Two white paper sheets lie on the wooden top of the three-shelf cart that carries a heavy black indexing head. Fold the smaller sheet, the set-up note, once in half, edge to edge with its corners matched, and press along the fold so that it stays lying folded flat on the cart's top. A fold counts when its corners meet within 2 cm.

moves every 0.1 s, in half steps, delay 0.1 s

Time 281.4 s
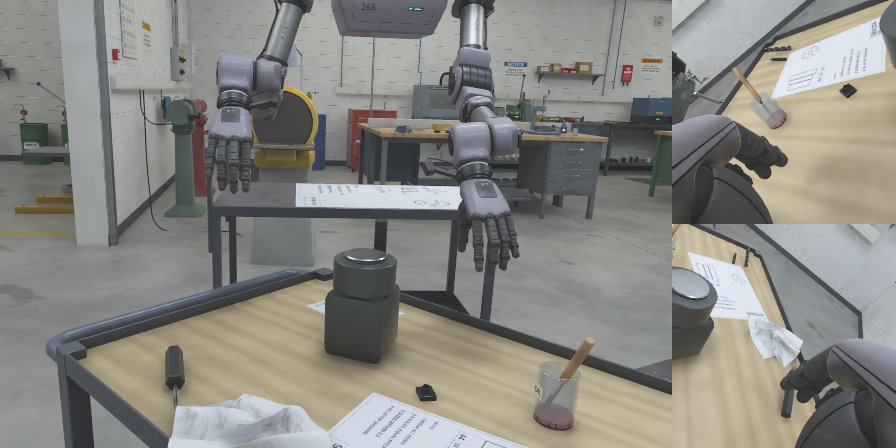C514 R454542512500600500512500401096t515488623i526605624m505606625r484606622l460602603e451507616 L563571495501600500487500599096t515512623i526395624m505394625r484394622l460398603e579496595

hold
Rt507504501i500503499m500501500
Rt537527501i501509496m500509499r500504499
Rt558557487i503525486m500522495r499514495l499505497
Rt550581467i504532477m500539482r497528485l498510493
Rt510587453i503529476m500535479r497531480l496517486
Rt485561464i502515485l496516484
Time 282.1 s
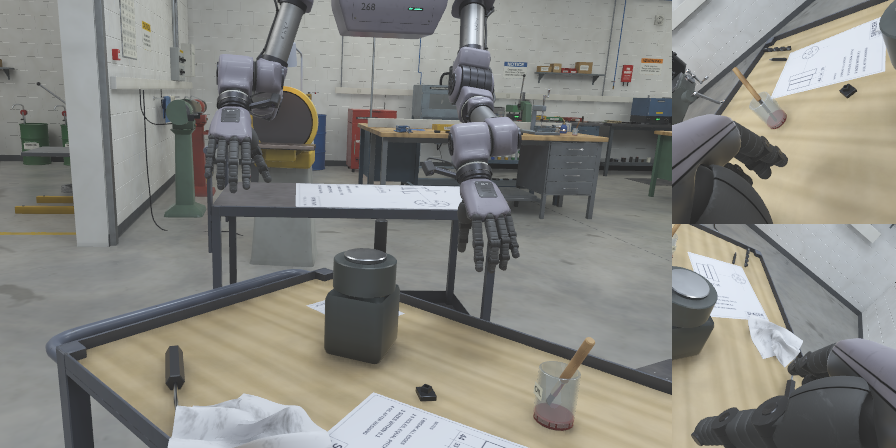C514 R454542512500600500512500401074t575540612i528627613m505631619r482621616l459607600e451507616 L563571495501600500487500599096t515512623i526395624m505394625r484394622l460398603e579496595

Rm500509492r499511489l498510490
Ri500503496
Rt492505498l500502497
Lm500502500
Rm500500499l500500499 Lm500519499r501511501l500502501
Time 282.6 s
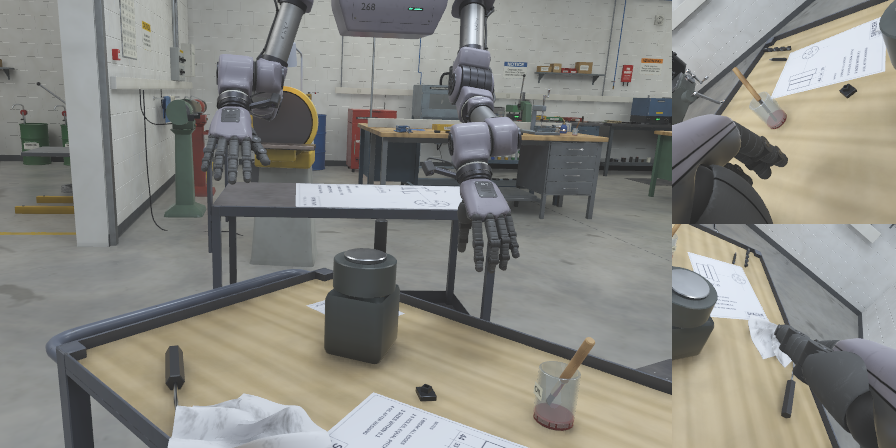C514 R454542512500600500512500401030t559602575i530640601m505654602r480644598l456622586e451507616 L563571495501600500487500599096t515512623i526395624m505394625r484394622l460398603e579496595

Rl500500499 Lm500544485r504542494l505524507
Rt501500500m500500499l500500499 Lm500555462r505563467l511553495
Rl500500499 Li500501500m500541456r503550447l512560467
Rt499500500l499503496 Lm500517469r501522458l507538454
Lr500504480l501510466
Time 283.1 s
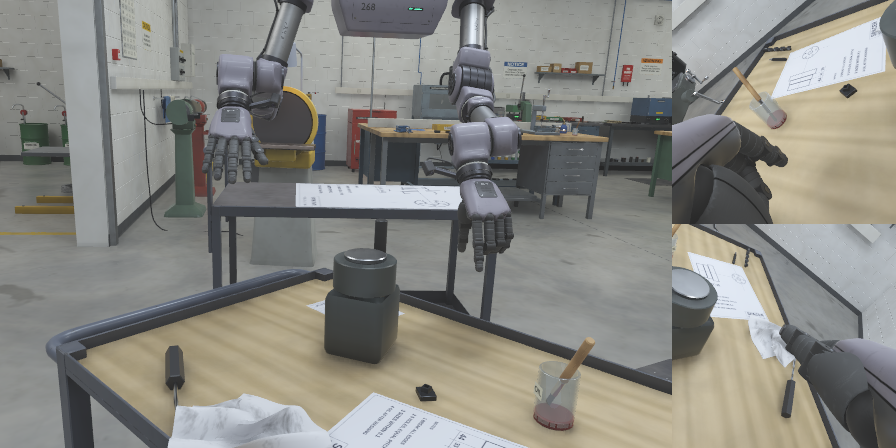C514 R454542512500600500512500401028t557604574i530640601m505653601r480645597l457618590e451507616 L563571495501600500487500599073t515512623i526395625m505453591r489457590l472452597e579496595

Rm500500501 Li500499500m500501494r500501493l499498485
Lm500500496r500500495l500499494
R504500499500498500500 L507496493496498498500r500499496
R509498497501496499500 L519488482490494498500
R514498495503492497500 L534478469482490498500l500500499
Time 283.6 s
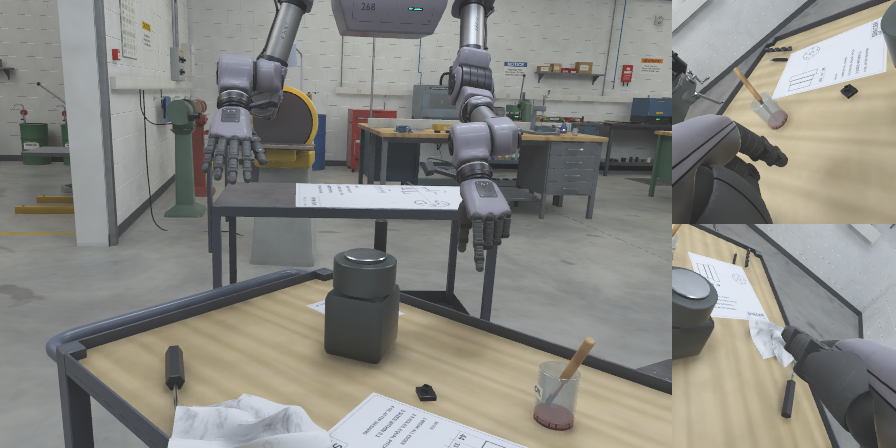C514 R455542512500600500513500401028t555604574i530640601m505654602r480645597l456619589e451507616 L563571494502600499487502599072t515512623i526395624m505456575r489460567l473462560e579496595

R519498494503490497500 L544468456475488496500
R523496495503488497500 L548462452470486498500
R524494494503488497500 L553454448468486498500
R526494492503486497500 L550448451466488499500
R529492492503484497500 L548444452465490500500
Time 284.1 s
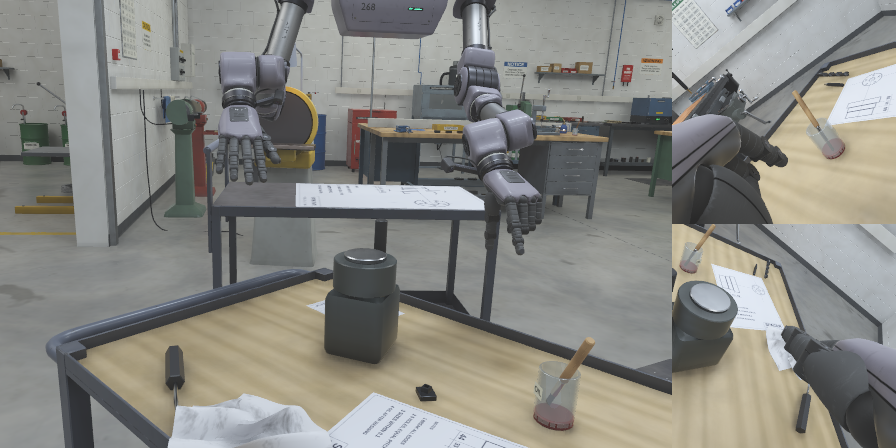C514 R460541510502600503522502402028t555604574i530640601m505653602r480645597l456619589e454507612 L575561482505597476476525594072t515512623i526395625m505456575r489460566l473462560e583496594

R531490493503484497500 L547442456465494500500
R531492493504482496500 L545436455463496499500
R530490491502482496500 L539434460463498502500
R529488492502482496500 L535430464465502503500
R530488494502482496500 L534430469465504503500
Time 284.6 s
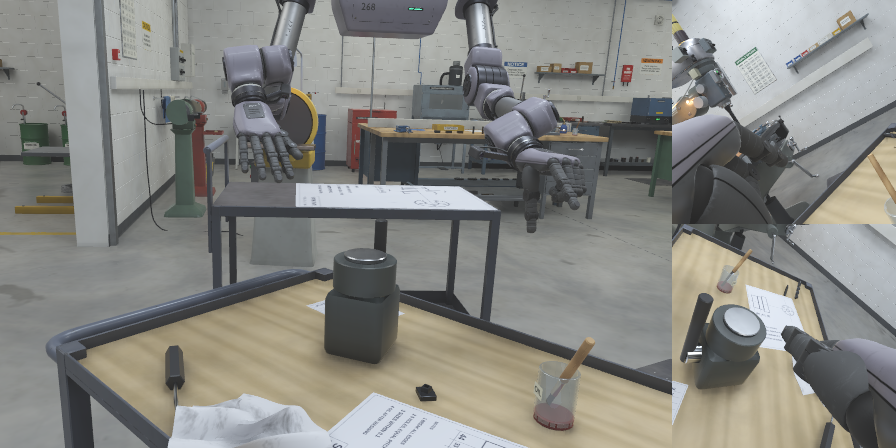C514 R468539508504600506538504408028t555604574i530640601m505653602r480645597l456620589e458506606 L588543468507583444470555578072t515512623i526395625m505456575r489460566l473462560e588495593

R530488494502482496500 L529426470465506503500
R530488494500482497500 L523424475466512505500
R530488494499484496500 L520424481467516503500
R527486494499484496500 L519426485470516503500
R523486495500484497500 L510434490473518503500e514496498
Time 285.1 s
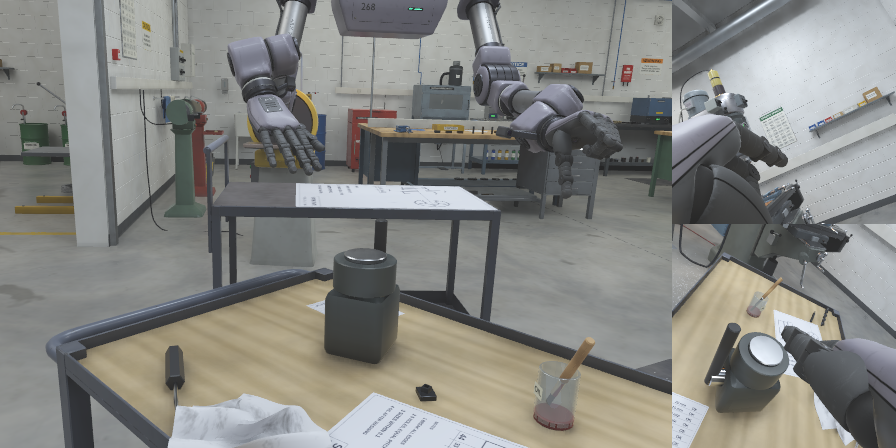C514 R477536507507600507553502415028t555604574i530640601m505653602r480645597l456620589e461505601 L595522460498561421474576559072t515512623i526395625m505456575r489460566l473462560e594494592

R523488495500484497500 L509436495476522503500e511498500
R527486497499484496500 L503436500479526504500
R527484497499484496500i500503496 L501436504481528504500
R527484497499482496500 L500440508486532502500
R526482495497482497500 L498444513490534501500
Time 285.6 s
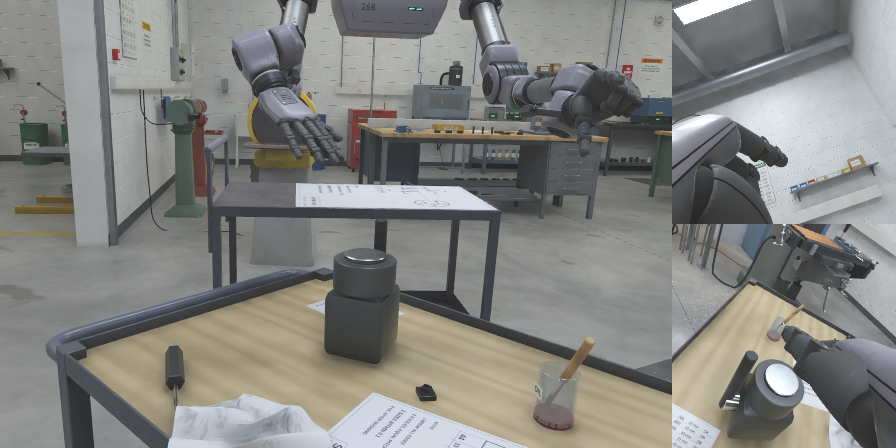C514 R484532506509599507566500425028t555604574i530640601m505653602r480645597l456620588e464504597 L596504458478542412483587546072t515512623i526395625m505456575r489460566l473462560e599493591

R526484495497484497500 L499456517496534498500
R527484497497482494500 L498466524501536499500
R527482497497482494500 L501474527509536497500
R524482497496484496500 L502480528513534496500
R524482497496482496500 L509486530517530495500
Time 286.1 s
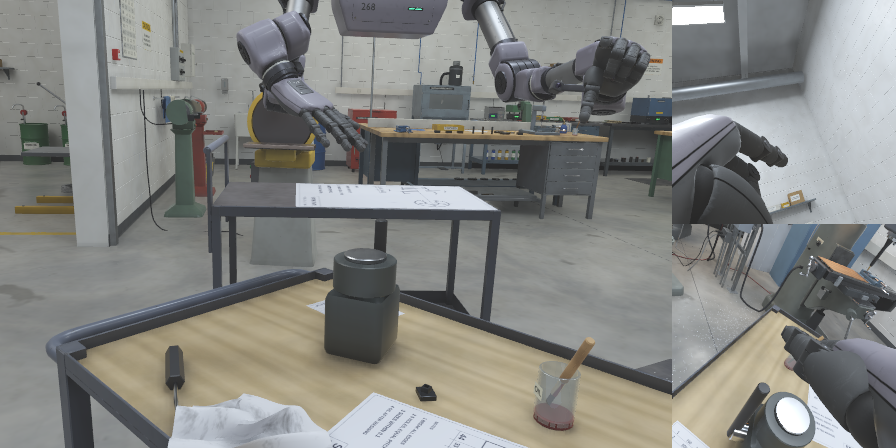C514 R491527504511599506578495437028t555604574i530640601m505653602r480645597l456620588e467502592 L594493464451541424500588548072t515512623i526395625m505456575r489460566l473462560e607491591

R523482498496482496500 L513494532523528492500
R523482498496484496500 L517498533529524492500
R523480498496484496500 L522502532530518494500
R524480499494482497500 L526506533531514493500
R523482498494484497500 L530508532533512491500
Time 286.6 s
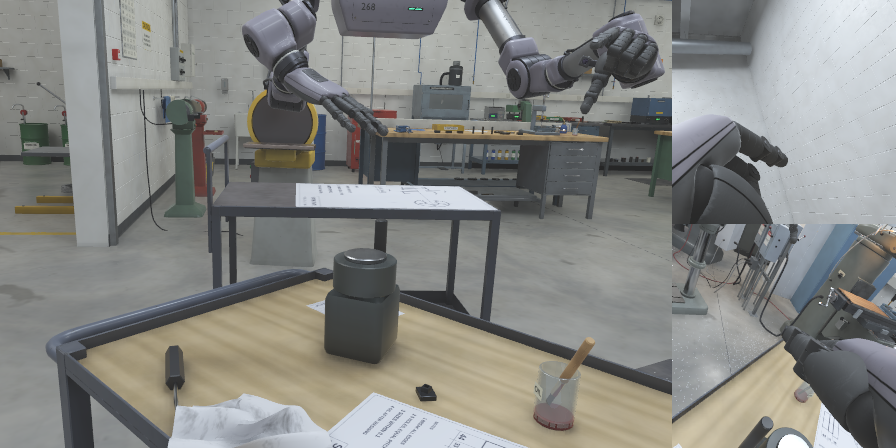C514 R498522504514599504587490451028t555604574i530640601m505653602r480645597l456620588e470500588 L598492474438559449518574564072t515512623i526395625m505456575r489460566l473462560e614488591

R523482498496484496500 L534506531533506491500
R521480499496482496500 L537506531534502490500
R520480501494484497500l500502497 L539506532536500491500
R518482499494486497500 L541506532536496491500
R518484499496486496500 L543504531534494490500
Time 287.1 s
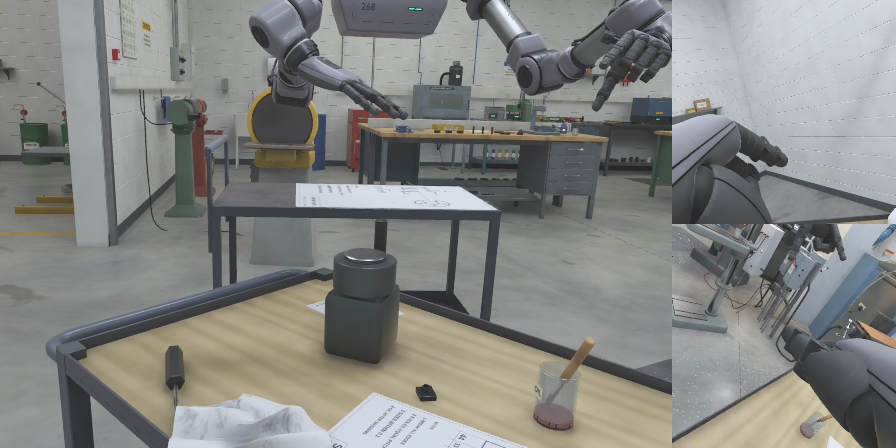C514 R504517503517599501593485467028t555604574i530640601m505653602r480645597l456620588e473498584 L608495484441577475526548584072t515512623i526395625m505456575r489460566l473462560e620485591

R517484501496486496500 L543504531534492490500
R516484499494488497500 L544500530533488491500
R514486500494488497500 L544498530530486491500
R514488500497490497500 L543498528529484492500
R511488500497490497500 L542496527526484492500
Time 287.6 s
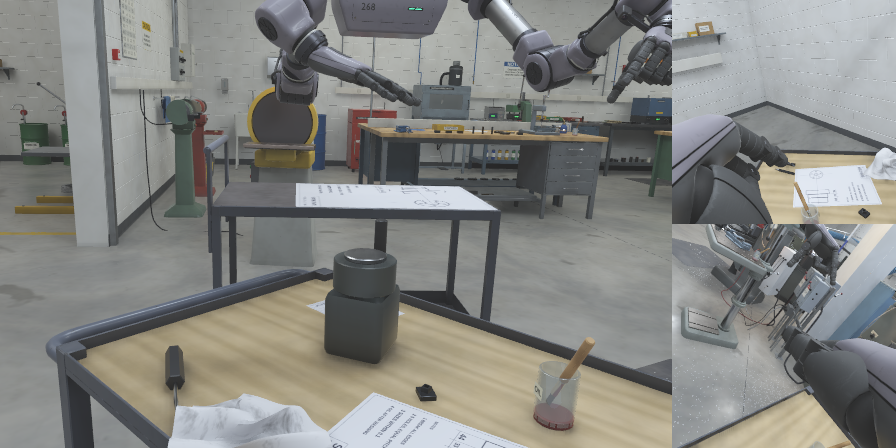C514 R509512503520598499596480480028t555604574i530640601m505653602r480645597l456620588e475496581 L620496493450586495520518596072t515512623i526395625m505456575r489460566l473462560e624483592

R508490500497492497500 L536496524523486492500
R508490500497494497500 L528496521519488494500
R508492500497494500500 L522496515514490495500
R506494500497494500500 L517498512510492496500
L507500504504496499500
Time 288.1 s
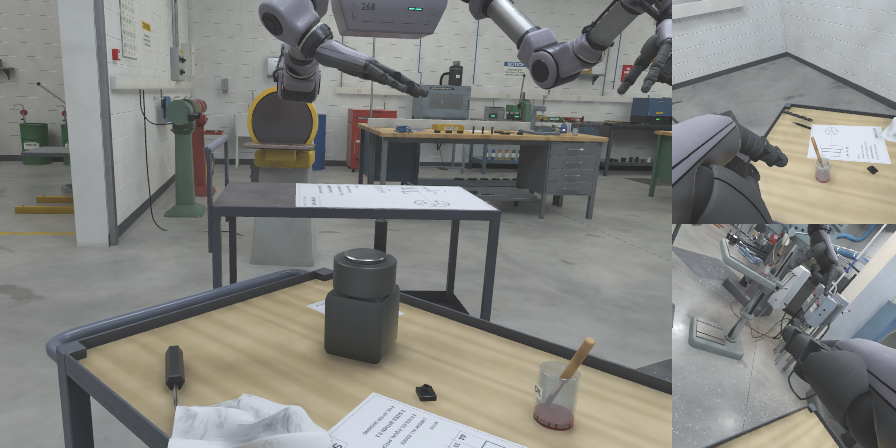C514 R512509503522598497597478487028t555604574i530640601m505653602r480645597l456620588e477495580 L629495500455589506507497600072t515512623i526395625m505456575r489460566l473462560e627481592

hold
L500500500
hold
hold
B499497502
B499491505
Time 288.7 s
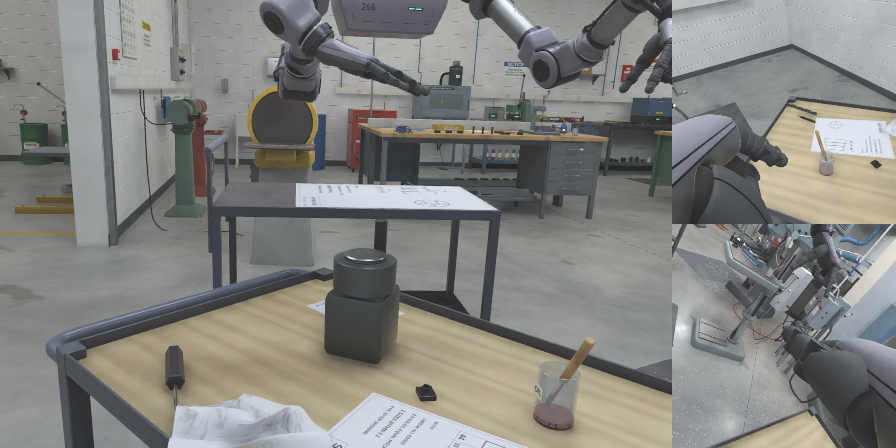C514 R512509503522597497597478489028t555604574i530640601m505653602r480645597l456620588e477495579 L630495501455589507505495600072t515512623i526395625m505456575r489460566l473462560e628481592

B498485508
B497481510
B496476513
B496471516
B495466518
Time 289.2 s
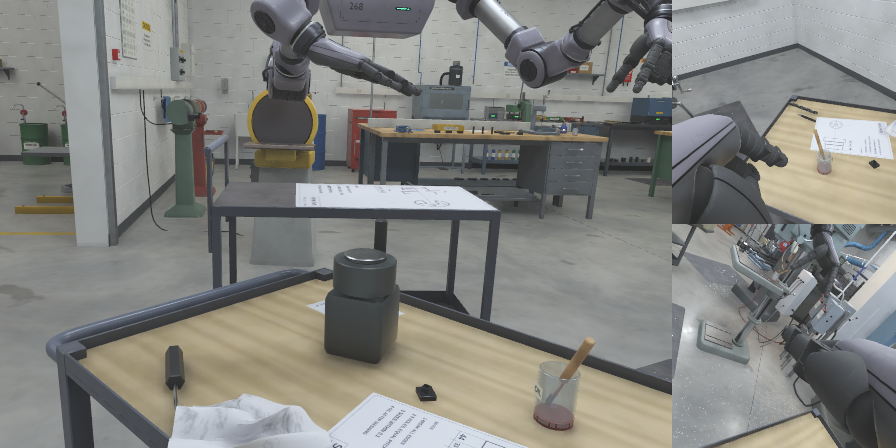C514 R508509503522597498597478493028t555604574i530640601m505653602r480645597l456620588e471495578 L626495505455589505501495600072t515512623i526395625m505456575r489460566l473462560e621481595

B494461521
B494457523
B494452526
B493450527
B492445530
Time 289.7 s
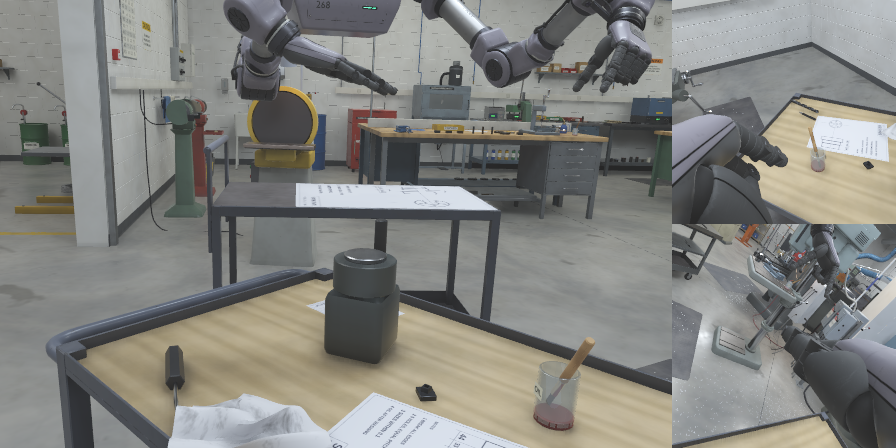C514 R496509501522597500597478501028t555604574i530640601m505653602r480645597l456620588e454495573 L614495514455589501493495600072t515512623i526395625m505456575r489460566l473462560e602481603

B492443531
B492440533
B492437534
B492433536
B491432537
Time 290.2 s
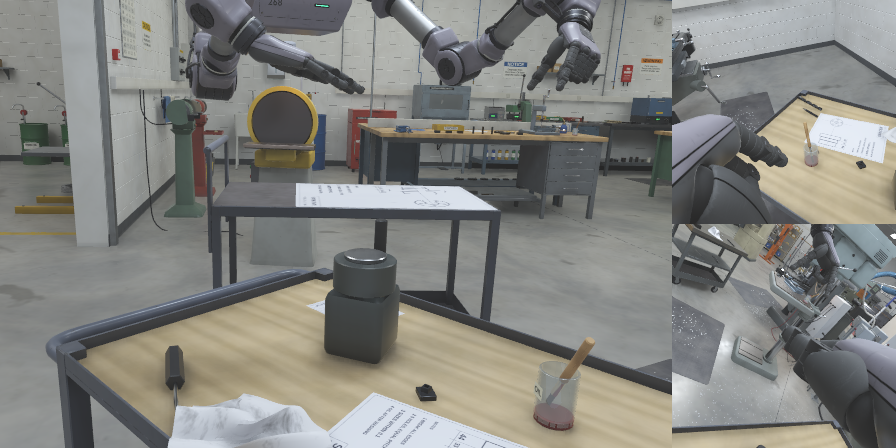C514 R481509498522597503597478514028t555604574i530640601m505653602r480645597l456621587e431495564 L597495525455589495480495598072t515512623i526395625m505456575r489460566l473462560e574481612

B491431537
Rl500500499 B491429539
B491429539
Rl500500499 B491429538
Rl499503496 B491427539
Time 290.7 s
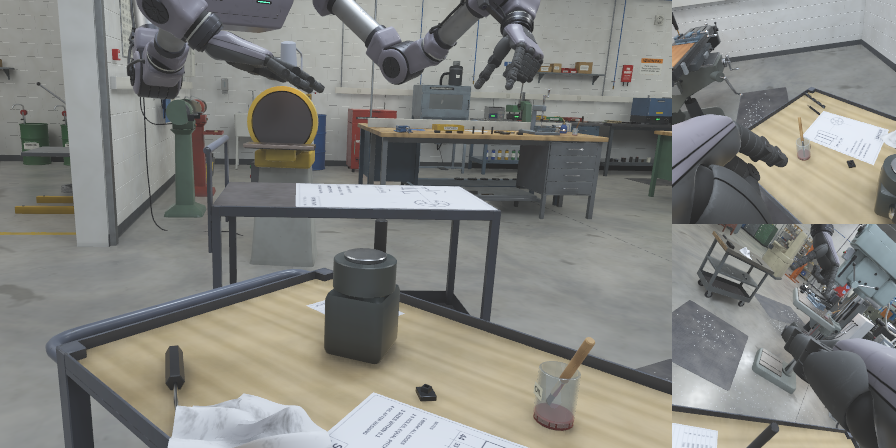C514 R465509491522597506593478528028t555604574i530641601m505653602r480645597l456619589e405495549 L575495535456589488466495594072t515512623i526395625m505456575r489460566l473462560e540481618

B491428539
B491428539
B491429539
B491432537
B491434536
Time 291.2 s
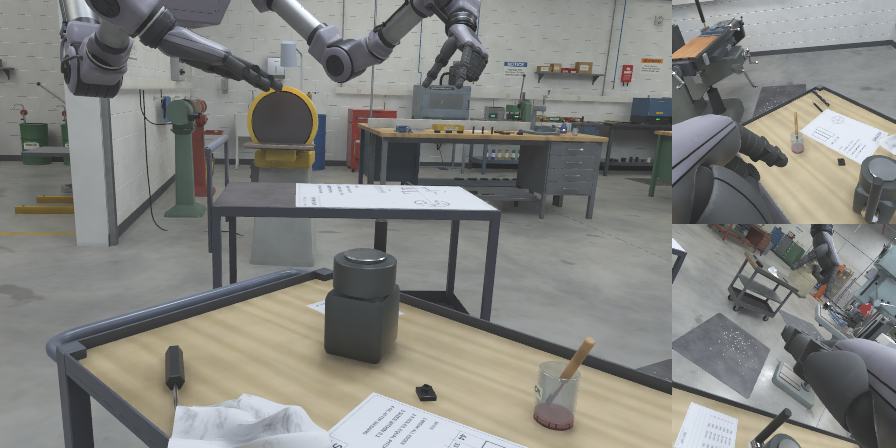C514 R449509481520598509588478541028t555604574i530641600m505653602r480645597l456620588e381495530 L551495541458589482452495588072t515512623i526395625m505456575r489460566l473462560e504481618

B492436535
B492438533
B492441531
B492443531
B493448529
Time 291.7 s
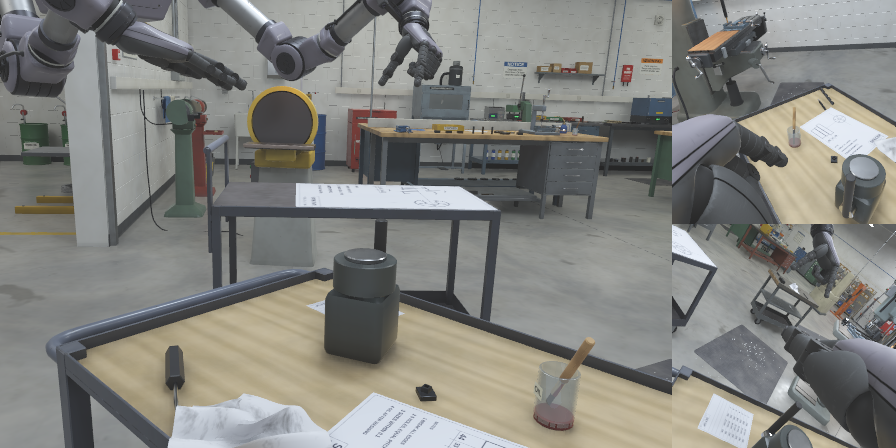C514 R436509471519598512582478553028t555604574i530641600m505653602r480645597l456620588e362495510 L529495544461589477441495581072t515512623i526395625m505456575r489460566l473462560e472481614

B494452527
B494456524
B494459521
B495464519
B496469517
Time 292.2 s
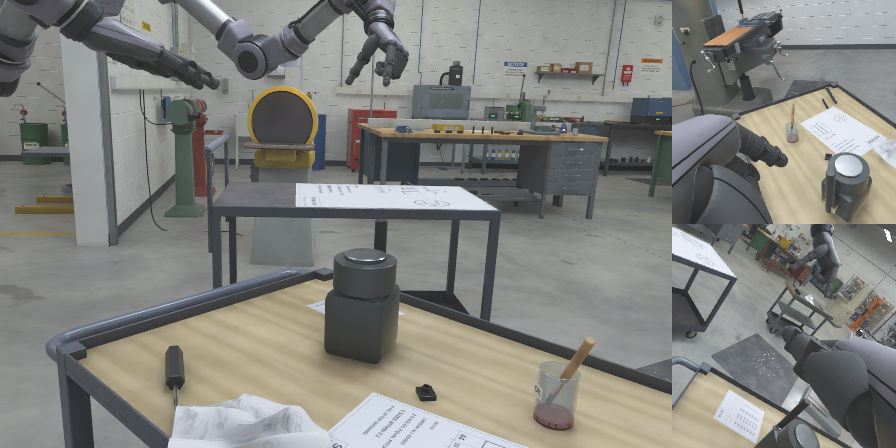C514 R428509463518597514577478560028t555604574i530641600m505653602r480645597l456620588e350495493 L514495544463589473434495575072t515512623i526395625m505456575r489460566l473462560e449481608

B496474514
B496479512
B497484509
B498489506
B499494503
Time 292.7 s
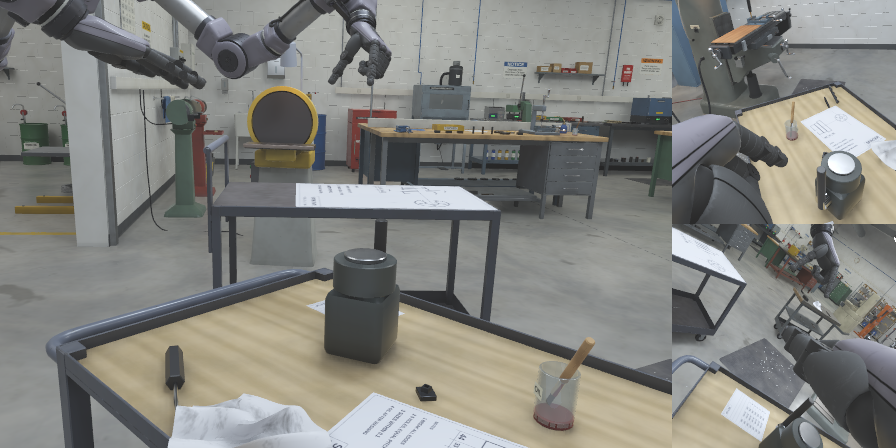C514 R424509458517597514574478564029t555604574i530641600m505653602r480645597l456620588e345495485 L506495544465589471430495571072t515512623i526395625m505456575r489460566l473462560e438481604

hold
hold
hold
R500502500 L500502500
R500506500e500506500 L500508500e500508500
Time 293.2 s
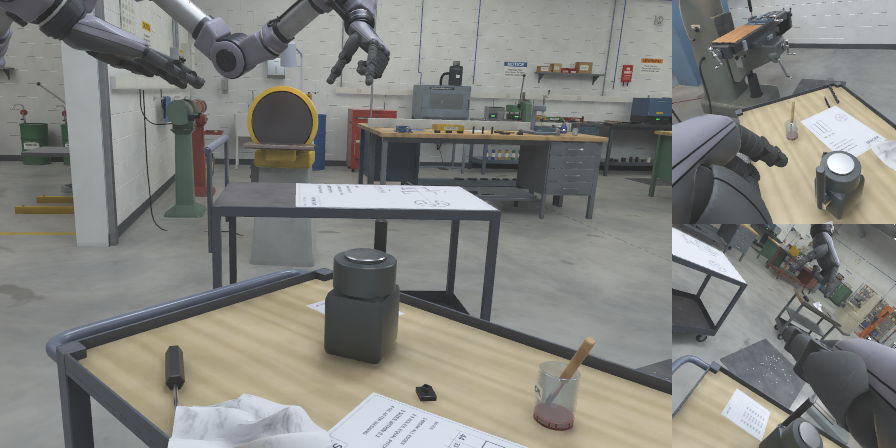C514 R424509458517597514574478564029t555604574i530641600m505653602r480645597l456620588e344495484 L506495544465589471430495571072t515512623i526395625m505456575r489460566l473462560e436481603

R500514500e500516500 L500514500e500516500
R500522500e500524500 L500522500e500524500
R500528500e500528500 L500528500e500528500
R500536500e500536500 L500536500e500536500
R500544500i500502497e500542500 L500542500e500542500
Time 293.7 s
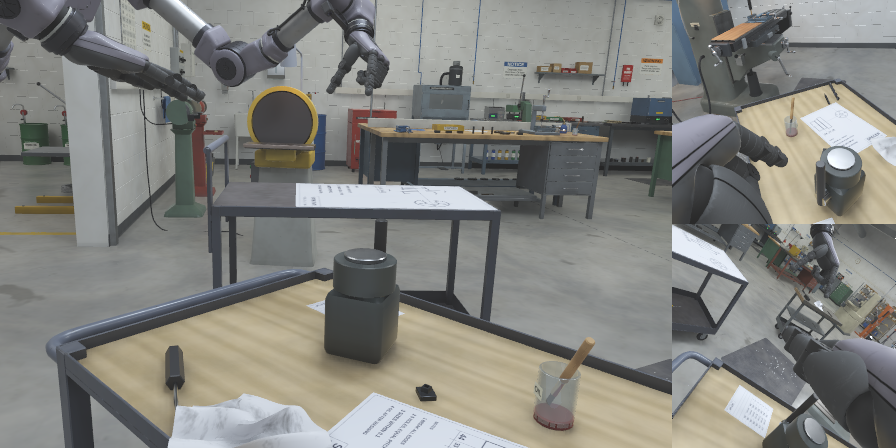C514 R424515458517597514574478564029t555604574i530641600m505653602r480645597l456620588e344500484 L506501544465589471430495571072t515512623i526395625m505456575r489460566l473462560e436486603

R500548500e499544501 L500548500e499546501
R500550500e499542501 L500550500e497544500
R500548500e499542501 L500550500e497544500
R500540500e500540500 L500540500e500540500
R500540500e500542500 L500540500e500542500
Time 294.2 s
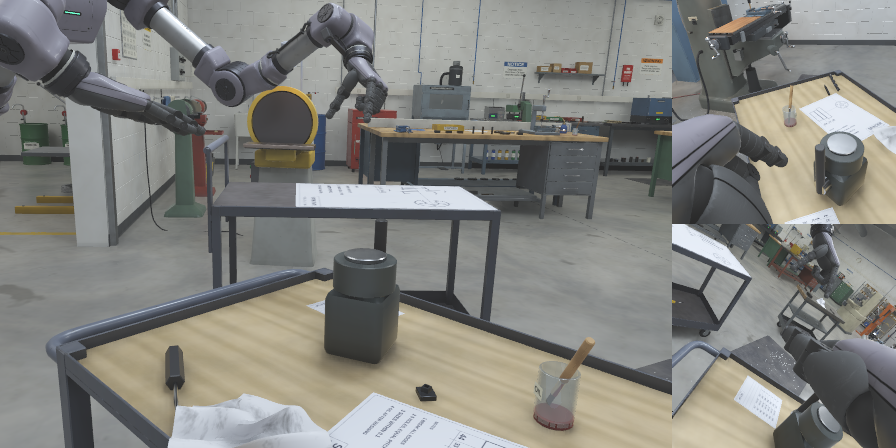C514 R424528458517597515574478564028t555604574i530640601m505653602r480645597l456621587e344511484 L506514544465589471430495571072t515512623i526395625m505456575r489460566l473462560e436498603

R500540500l500500499e500542500 L500540500e500542500
R500540500e500540500 L500540500e500540500
R500542500l500500499e500540500 L500540500e500540500
R500542500l499503496e500542500 L500540500e500540500
R500540500e500540500 L500540500e500540500
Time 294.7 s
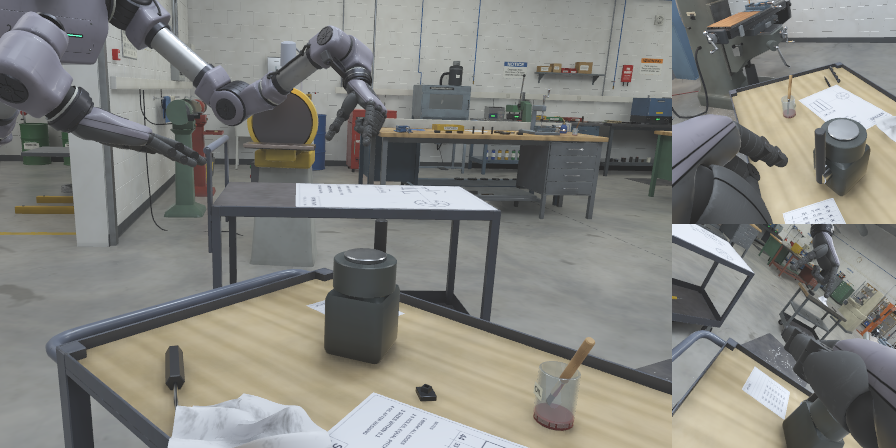C514 R424540458517597515574478564028t555604574i530640601m505653602r480645597l457619590e344523484 L506525544465589471430495571072t515512623i526395625m505456575r489460566l473462560e436509603

R500540500e500540500 L500540500e500540500
R500540500e500540500 L500540500e500540500
R500538500e500540500 L500538500e500540500
R500540500e500542500 L500542500e500542500
R500540500e500542500 L500540500e500542500
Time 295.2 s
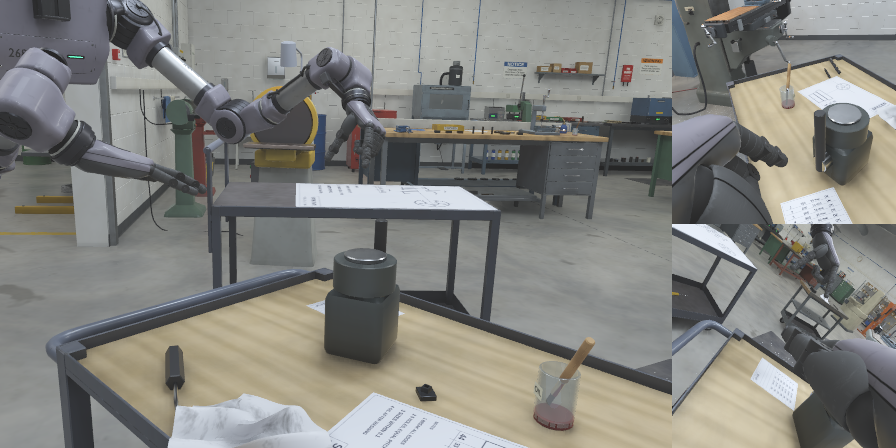C514 R424551458517597514574478564028t555604574i530640601m505653602r480645597l456620588e344534484 L506536544465589471430495571072t515512623i526395625m505456575r489460566l473462560e436521603

R500542500e500542500 L500542500e500542500
R500540500e500542500 L500540500e500542500
R500542500e500542500 L500542500e500542500
R500544500e500542500 L500542500e500542500
R500542500e500542500 L500540500e500542500
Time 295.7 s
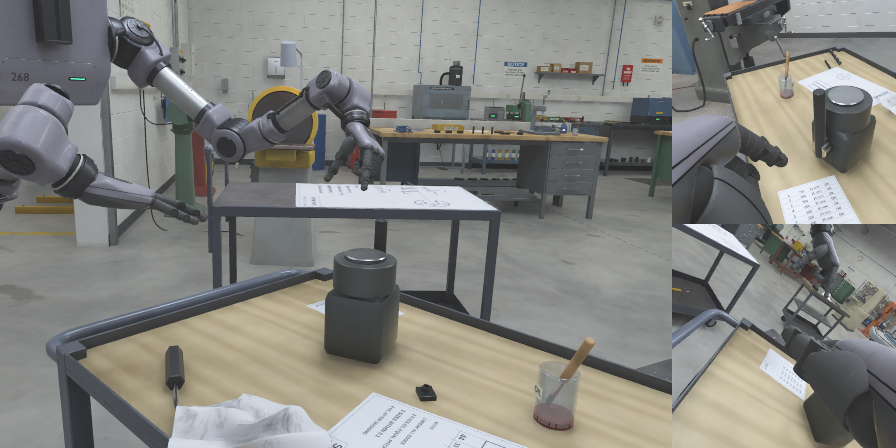C514 R424562458517597514574478564028t555604574i530640601m505653602r480645597l456620588e344546484 L506548544465589471430495571072t515512623i526395625m505456575r489460566l473462560e436532603

R500540500e500542500 L500540500e500542500
R500538500e500540500 L500540500e500540500
R500540500e500542500 L500542500e500542500
R500542500e500542500 L500542500e500542500
R500544500e500544500 L500544500e500544500
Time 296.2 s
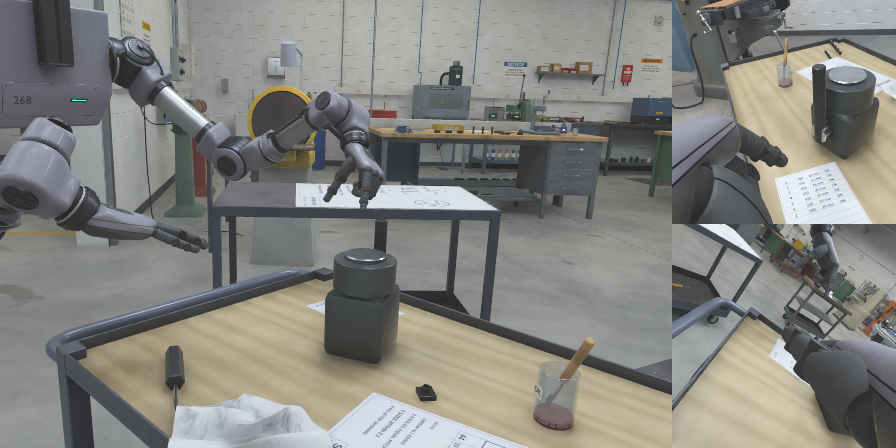C514 R424574458517597514574478564028t555604574i530640601m505653602r480645597l456620588e344557484 L506559544465589471430495571072t515512623i526395625m505456575r489460566l473462560e436544603

R500544500e500542500 L500544500e500542500
R500540500e500540500 L500540500e500540500
R500540500e500540500 L500540500e500540500
R500540500e500542500 L500540500e500540500
R500540500e500542500 L500540500e500540500
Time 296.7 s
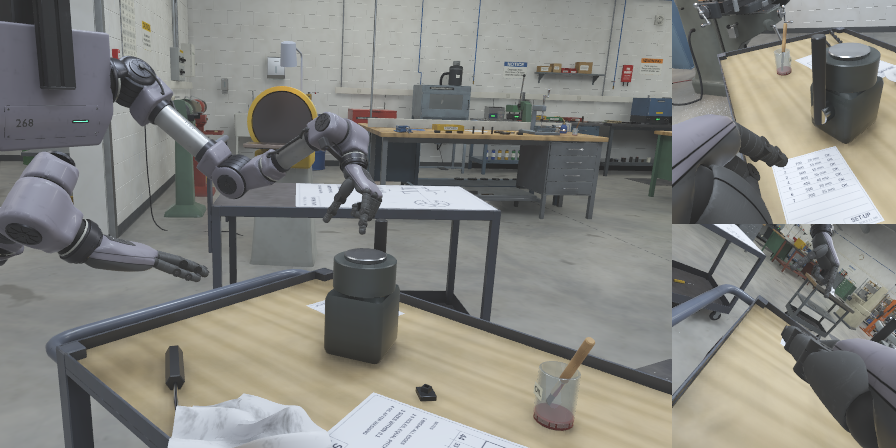C514 R424585458517597514574478564028t555604574i530640601m505653602r480645597l456620588e344569484 L506571544465589471430495571072t515512623i526395625m505456575r489460566l473462560e436555603

R500532500e501538499 L500532500e503538500
R500524500e503534497 L500524500e503532500
R500516500e501522499 L500516500e503522500
R500510500e500510500 L500510500e500510500
hold
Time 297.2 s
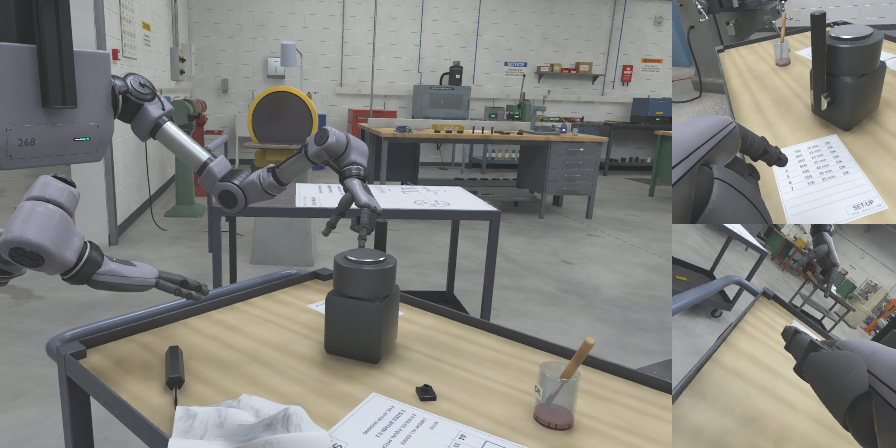C514 R424592458517597514574478564028t555604574i530640601m505653602r480645597l456620588e344578484 L506578544465589471430495571072t515512623i526395625m505456575r489460566l473462560e436565603

hold
hold
Lt500504499i501492497
Lt501507497i501491496
Li501491496
Lt500503499i501492496
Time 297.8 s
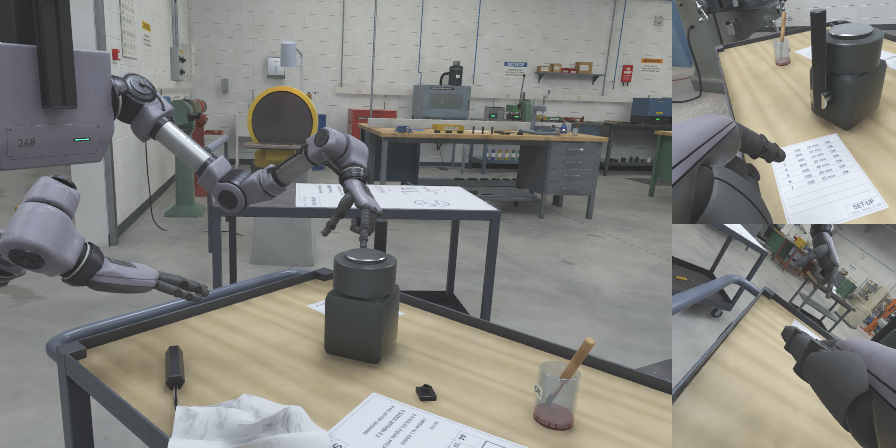C514 R424593458517597514574478564028t555604574i530641601m505653602r480645597l456621588e344578484 L506578544465589471430495571080t515517621i526389622m505456575r489460566l473462560e436565603

Li501492496
hold
Rl500500499
hold
Rl500500499
